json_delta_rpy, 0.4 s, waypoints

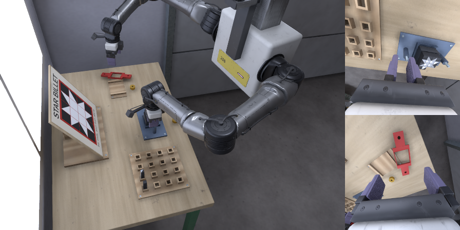R 465 -452 139, 0 0 -100, -60 -80 0, 94. L 482 -3 108, 0 0 -100, -25 -97 0, 23. Camera 862 683 1034, -38 -55 -75, -86 51 7

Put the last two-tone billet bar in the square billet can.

{"right": {"position": {"x": 0.1, "y": -0.4, "z": 0.0}}, "left": {"position": {"x": 94.5, "y": 121.7, "z": -0.1}, "rotation": {"roll": 0.1, "pitch": 0.0, "yaw": 0.0}}}
